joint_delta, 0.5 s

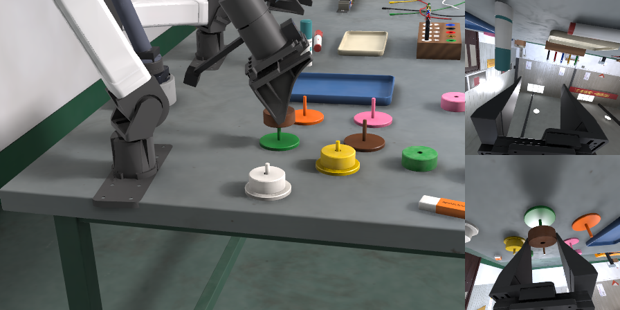R joints 35 -25 141 37 103 24, 262 -185 55, 49 7 -87, -14 99 0, 49. L joints -37 -85 170 23 46 -14, 268 316 108, 96 -15 -22, 16 99 2, 75. Camera 377 -1216 443, -17 90 -41, 99 16 -5

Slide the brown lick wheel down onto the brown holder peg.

R445597347553489453495
